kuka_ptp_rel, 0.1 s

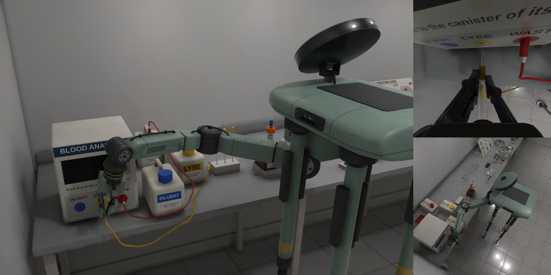R joints -49 97 -84 62 77 -89 112, 383 697 877, 20 25 -95, 0 -97 -25, 12. Torso joints 596. Base. Camera -735 770 1565, 86 -35 -37, -37 -93 0

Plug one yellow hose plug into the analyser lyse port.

PTP_REL {A1 -0.08, A2 -0.05, A3 0.05, A4 -0.58, A5 -0.07, A6 0.08, A7 -0.50}
GRIP(0.2)
